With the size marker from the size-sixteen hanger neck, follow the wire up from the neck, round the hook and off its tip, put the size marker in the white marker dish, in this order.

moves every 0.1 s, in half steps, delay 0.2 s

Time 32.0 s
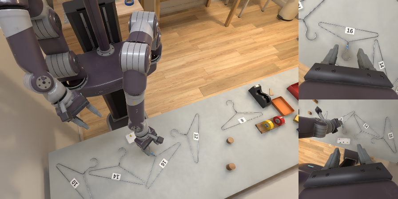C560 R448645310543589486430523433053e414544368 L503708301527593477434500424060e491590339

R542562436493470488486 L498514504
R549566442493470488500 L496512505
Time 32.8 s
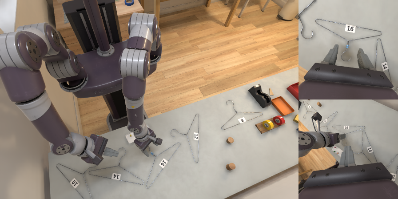C560 R469673285560580502469525408000e425565319 L502714301527593477434500424060e490594338

R569570475489476483500 L500512503
R571572478487476482500 L500512503
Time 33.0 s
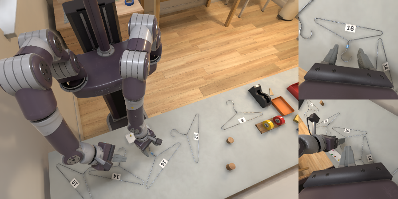C560 R476681281563577505479523405000e429574312 L502716301527593477434500424060e490596338

R573572480487478482500 L500512503
R573572484487478482500 L500512503
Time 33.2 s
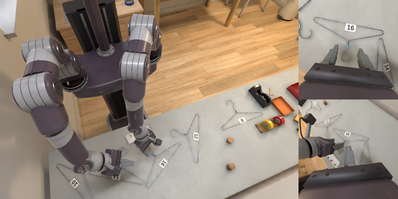C560 R483689278567574509490521403000e433583306 L502717302527593477434500424060e490597338

R573572487485476481500 L498512504500498500500
R572572493483474478500 L500512503
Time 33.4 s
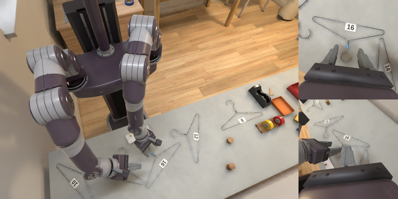C560 R491697276571570512499517402000e437594302 L502719302527593477435500424060e490599337

R570572497482474476500 L500512503
R563566500484480479500 L500510503
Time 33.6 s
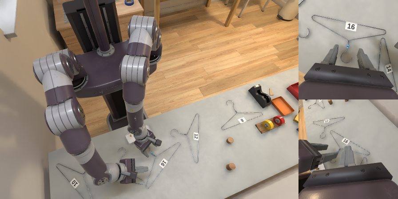C560 R499705274574566516510512401000e441605299 L502720302527593477435500424060e490600337

R552558503489486486500 L500508503
R536544505494494492500 L500506503
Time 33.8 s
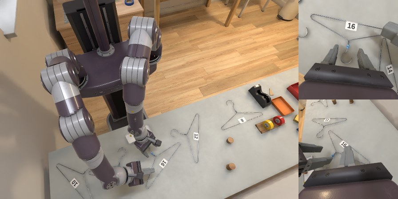C560 R507713274577560519521505402000e445618298 L502722302527593477435501424060e490601337

R520526507
R508510504
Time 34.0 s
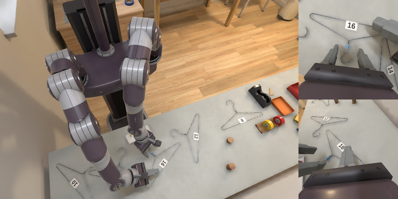C560 R512719274579558522526501403000e447628298 L502723302527593477435500424060e490602337

hold
R501498502499500498500
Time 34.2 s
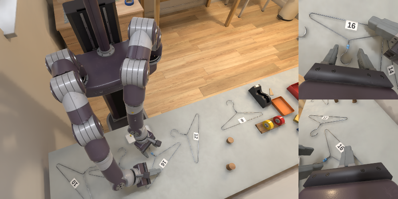C560 R513721275579557521525501403000e448632299 L502723302527593477435500424060e490603337

hold
R501498502 L501500502
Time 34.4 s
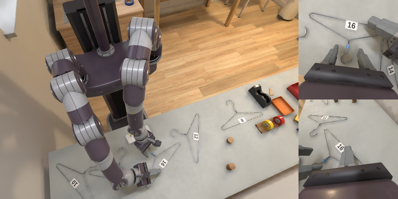C560 R513722275579557521525500403000e449633299 L502723302527593477435500424060e490603337

hold
hold
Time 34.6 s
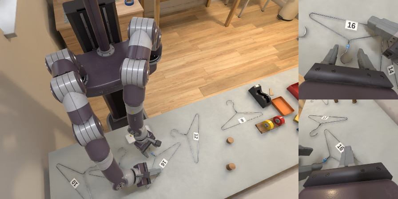C560 R513722275580557521525500403000e449633299 L502723302527593477435500424060e490603337

R500496503
hold
hold
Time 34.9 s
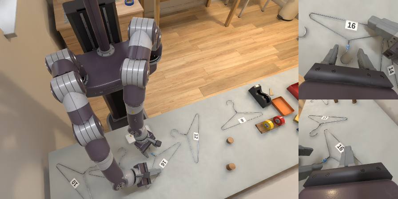C560 R514722275580557521525500403000e449633299 L502723302527593477435500424060e490603337

hold
R504502495 L501504502500500500460
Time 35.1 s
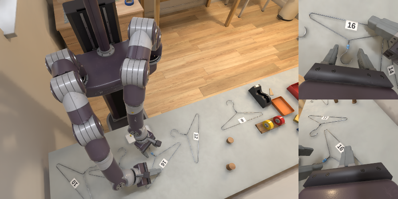C560 R513721275580557521525500403000e449633299 L502723302527593477435500424060e490603337

R507506490 L504510499
R507516490 L508518497
R506522491 L508522497
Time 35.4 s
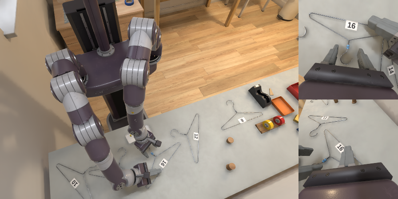C560 R514721274580557521525500403000e449634299 L502723302527593477435500424060e490603337

R502526496 L508524497
R498524501 L508524497
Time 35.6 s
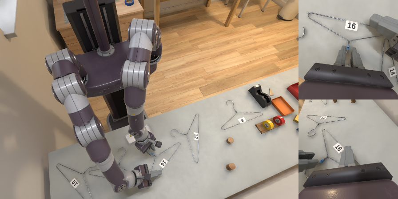C560 R515723273580557521526500403000e449637299 L503725301527593477435501424020e490605336

R498520504 L506518498
R498518504 L504514499
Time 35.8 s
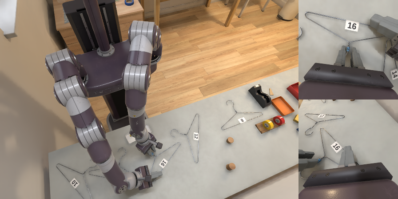C560 R515726272579557521526500403000e449640299 L504728300527594478435501424020e491608335

R496518505 L503510498
R495522506 L503506498
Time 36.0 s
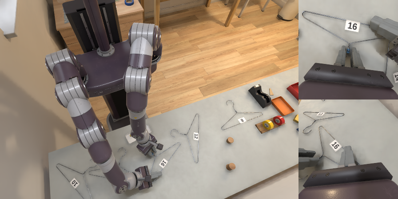C560 R515728272580557521526500403000e448643299 L504731300527594478435501424020e491611335

hold
hold
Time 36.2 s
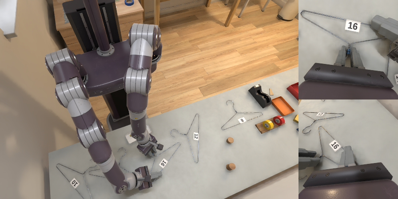C560 R515728272580556521525499403000e448644299 L505732300527593477435501424020e492612334

hold
hold
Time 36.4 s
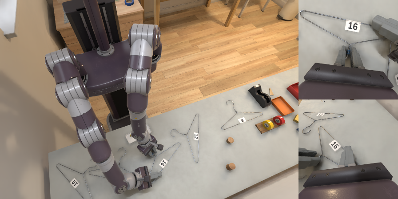C560 R515728271581555521525499403000e448645299 L505732300527593477435500424020e492613334

hold
L502500499
hold
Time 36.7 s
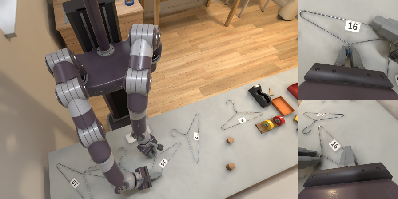C560 R515728271581555521525499403000e448645299 L505732300527593477435500424020e492613334

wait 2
L502500499500500500497
hold
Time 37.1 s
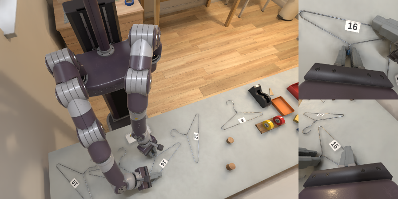C560 R515728271581555521525499403000e448645299 L505732300527593477435500424020e492613334

L500500500500500500497
hold
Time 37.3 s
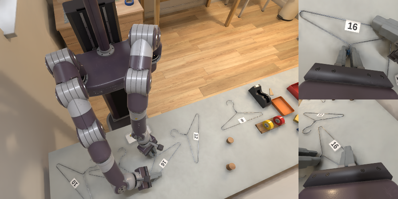C560 R515728271581555521525499403000e448645299 L505732299527593477435500424017e492613334

L500498500498500501497
L502498499
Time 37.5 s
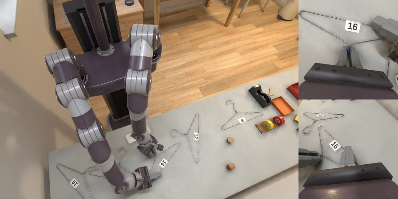C560 R515728271581555521525499403000e448645299 L505733300527593477435500424014e492613334

L502500499500500500497
hold
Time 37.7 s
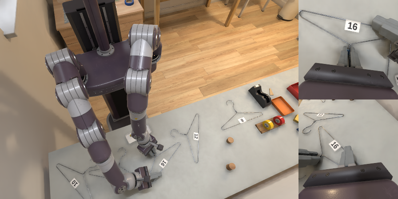C560 R515728271581555521525499403000e448645299 L505732299527593477435500424011e492613334

hold
hold
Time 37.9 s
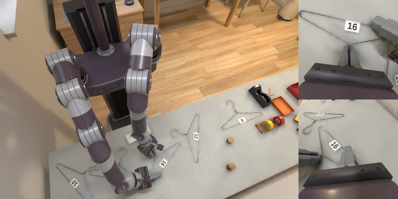C560 R515728271581555521525499403000e448645299 L505732299527593477435500424009e492613334

L498500501
L497500502
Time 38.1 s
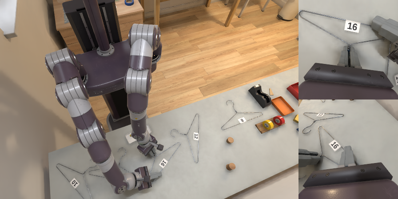C560 R515728271581555521525499403000e448645299 L505732299527593477435500424009e492613334

L494498505500502500500
L492498506500506500500
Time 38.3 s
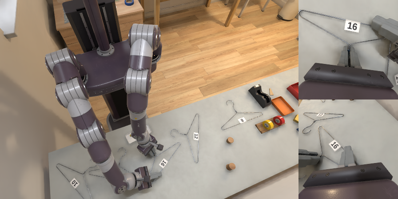C560 R515728271581555521525499403000e448645299 L505732299527593477435500424009e492613334

L490498507500512500500
L490500510500522500500
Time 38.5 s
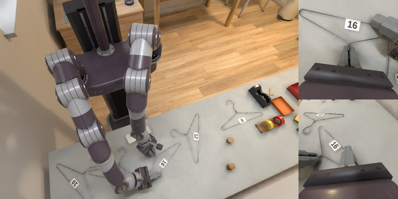C560 R515728271581555521525499403000e448645299 L504732300527593476434500425009e491613335

L492500509500530500500
L493498508500534500500
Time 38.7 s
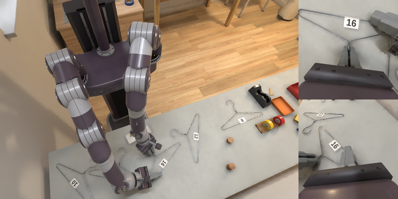C560 R515728271581555521525499403000e448645299 L503732301526593475432500427009e491612336

L495498506500536500500
L495500506500534500500
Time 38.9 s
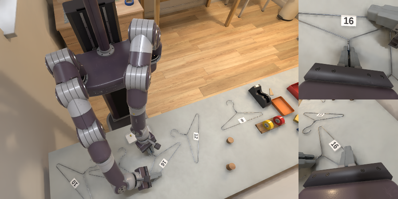C560 R515728271581555521525499403000e448645299 L502732302524593472424500435009e492612338

L498500507500534500500
L498500507502536499500
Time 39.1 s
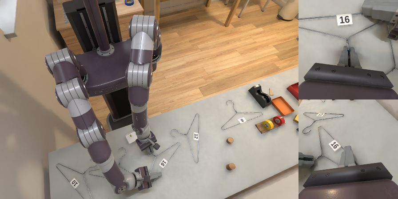C560 R515728271581555521525499403000e447645299 L501732303519593469414500448009e493612341

L498498507502536499500
L498498507500534500500
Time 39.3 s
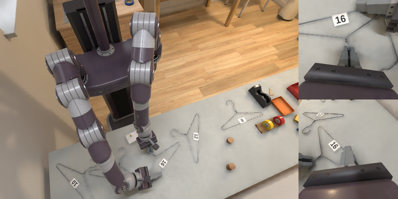C560 R515729271581555521525499403000e448645299 L501732303514593467408500460009e495613344

L497498510500534500500
L498498511500534500500
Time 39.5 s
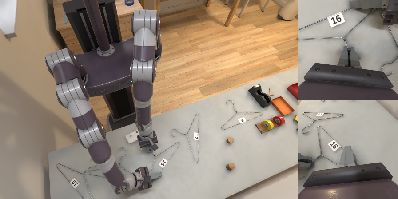C560 R515729271581555521525499403000e448645299 L500732304510593466404500473009e496613347

L498498511500526500500
L500500510500512500500
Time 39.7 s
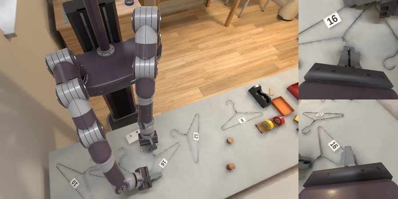C560 R515729271581555521525499403000e448645299 L500732305505593465401500486009e498614351

L499500506500504500500
hold
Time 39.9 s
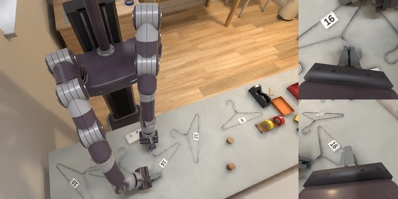C560 R515729271581555520525499403000e448645299 L500732306502593464400500494009e499615356

hold
L499498506500502500500
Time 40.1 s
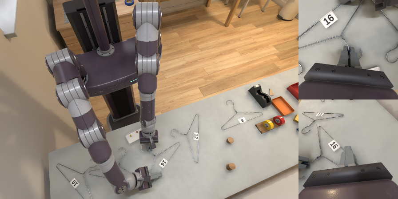C560 R515729271581555520525499403000e448645299 L500732306502593464400500495009e500616357

L496498508e500492493
L497500510500490500500e493486478
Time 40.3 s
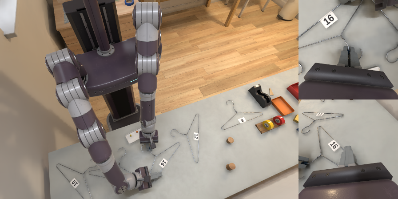C560 R515729271581555520525499403000e448645299 L500732306502593464400500495009e500616357

Re505504496 L497500512501474502500e486482465
Re506502495 L499500516501466502500e481484465
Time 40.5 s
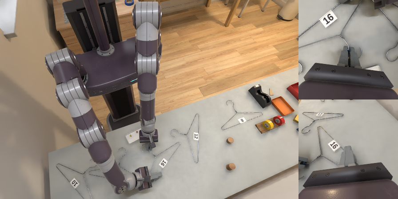C560 R515729271581555520525499403000e448645300 L500732307502593464400500496009e500615357

Re506504498 L498500514500462500500e477488470
L500500513500460500500
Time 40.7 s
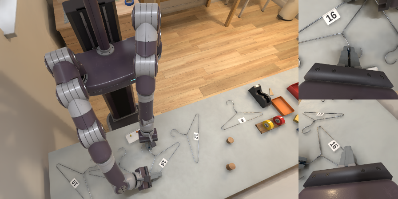C560 R515729271581555521525499403000e448645299 L499732308506593464401500484009e498613353

L497500512503460500500
L497500512503460500500
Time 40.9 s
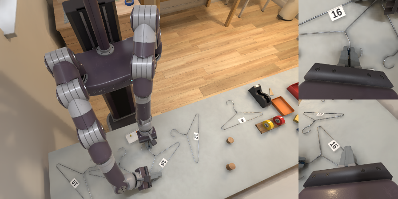C560 R515729271581555521525499403000e448644299 L499732309511593465405500470009e496612350

L496500511501460502500
L494500509500460500500
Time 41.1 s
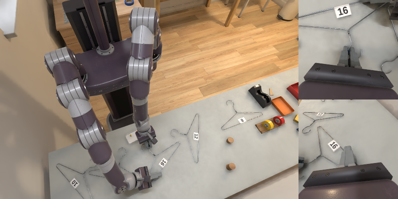C560 R515729271581555521525499403000e448644298 L499732310516593468410500456009e493611347

L494500509500462500500
L494500509501462502500
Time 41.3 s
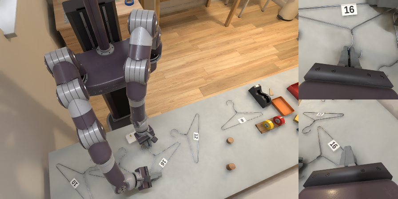C560 R515729271581555521525499403000e448644298 L499732311521593470418500443009e491611345

L494500509501460502500
L493500508501460502500
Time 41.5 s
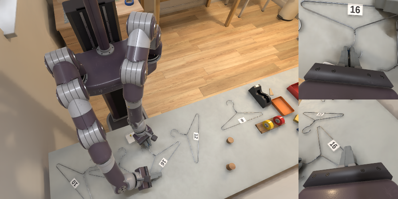C560 R515729271581555521525499403000e448644298 L498732312525593473427500432009e488610343

L493500508501462502500
L493500508500462500500
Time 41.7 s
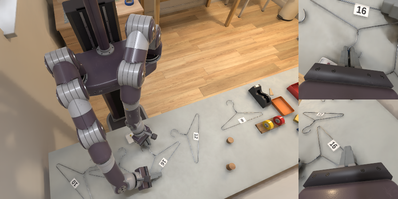C560 R515729271581555521525499403000e448644298 L498732312528593478438500421009e486610341

L492500506500462500500
L492500506501460502500
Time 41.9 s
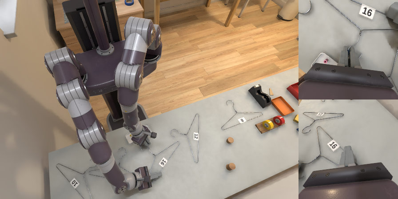C560 R515729271581555521525499403000e448644298 L497732313531593482450500413009e484610339

L494498505501460502500
L494498505500462500500
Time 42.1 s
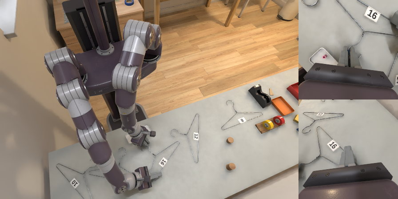C560 R515729271581555521525499403000e448644298 L497732313533593486460500408009e482610337

L492500503500462500500
L492500503500460500500
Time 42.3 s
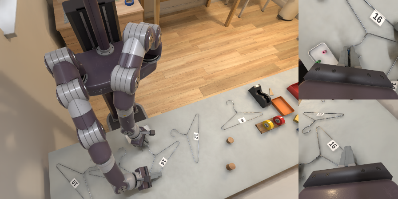C560 R515729271581555521525499403000e448644298 L496731314535593492478500402009e481610335

L491500502500462500500
L491500502498462501500
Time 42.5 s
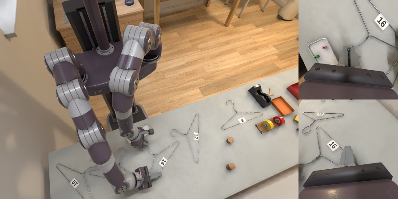C560 R515729271581555521525499403000e448644298 L495732314536593498492500400009e480611334

L493498500498462501500
L493498500500460500500
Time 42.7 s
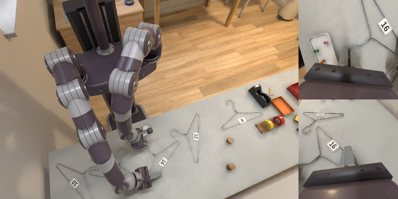C560 R515729271581555521525499403000e448644298 L494732314536593503507500400009e479612333

L493500500500462500500
L494500499500470500500
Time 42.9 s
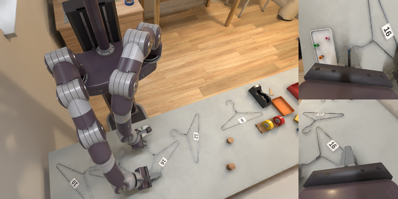C560 R515729271581555521525499403000e448644298 L493731314535593508522500402009e480612332

L497500500501478502500
hold
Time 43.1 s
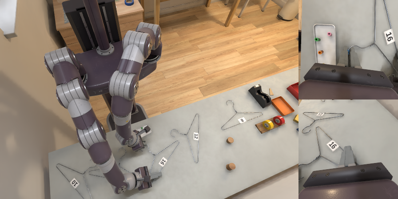C560 R515729271581555521525499403000e448644298 L492732314534593512535500406009e480613331

L500498500500496500500
hold
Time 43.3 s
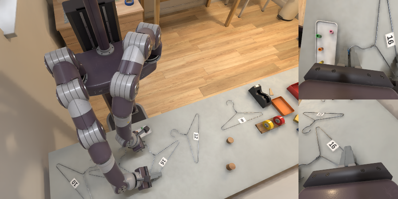C560 R515729271581555521525499403000e448644298 L492732314533593515541500409009e480614331

hold
L499500498498494501500
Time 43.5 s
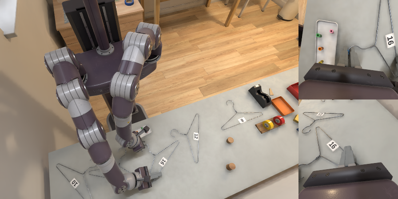C560 R515729271581555521525499403000e448644298 L492731314533593515542500409009e480614331

L496502498498484501500
L493502498500474500500
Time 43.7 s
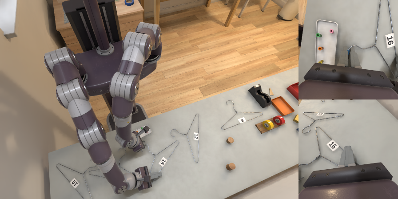C560 R515729271581555521525499403000e448644298 L492731314533593515542500409009e480614331

L494500495500468500500
L494500495500464500500
